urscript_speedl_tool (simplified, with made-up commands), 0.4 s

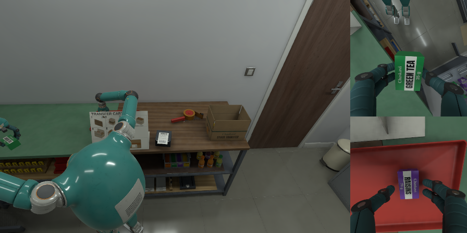R -555 1083 1172, 0 100 -1, -100 0 -5, 58, tips 0 -38 146, 12 37 147, -12 37 147. L -875 787 663, 1 100 -1, -51 0 -86, 47, tips 0 32 145, 12 -32 147, -12 -32 146. Base. Camera 1135, 3 66 75, 100 -4 0

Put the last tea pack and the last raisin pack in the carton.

right: speedl(in_tool([-0.001, 0.000, 0.067, 0.00, 0.00, 0.00]), a=5)
right: rq_move(137)
right: set_thumb([0.000, 0.000, 0.000])
right: set_index([0.000, 0.000, 0.000])
right: set_middle([0.000, 0.000, 0.000])
left: speedl(in_tool([0.000, 0.000, 0.000, 0.00, 0.00, 0.00]), a=5)
left: rq_move(191)
left: set_thumb([0.000, 0.000, 0.000])
left: set_index([0.000, 0.000, 0.000])
left: set_middle([0.000, 0.000, 0.000])
set_base([0.000, 0.000, 0.000])
